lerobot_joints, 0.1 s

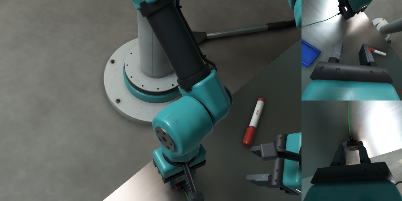R joints -18 70 69 -29 43 15, 782 1 27, 14 4 -99, 39 -92 2, 34. L joints -2 74 27 16 93 79, 803 149 126, -25 -57 -78, -95 29 9, 46. Camera 1032 -71 769, -51 2 -86, 4 100 0
{"right_j1.pos": -18.3, "right_j2.pos": 69.8, "right_j3.pos": 68.5, "right_j4.pos": -28.7, "right_j5.pos": 43.3, "right_j6.pos": 15.0, "right_grip.pos": 36, "left_j1.pos": -2.2, "left_j2.pos": 73.9, "left_j3.pos": 27.4, "left_j4.pos": 16.3, "left_j5.pos": 93.0, "left_j6.pos": 78.7, "left_grip.pos": 49}

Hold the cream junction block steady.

{"right_j1.pos": -18.3, "right_j2.pos": 68.3, "right_j3.pos": 71.2, "right_j4.pos": -30.0, "right_j5.pos": 39.8, "right_j6.pos": 7.7, "right_grip.pos": 1, "left_j1.pos": -2.4, "left_j2.pos": 73.7, "left_j3.pos": 28.6, "left_j4.pos": 17.2, "left_j5.pos": 91.9, "left_j6.pos": 80.3, "left_grip.pos": 49}
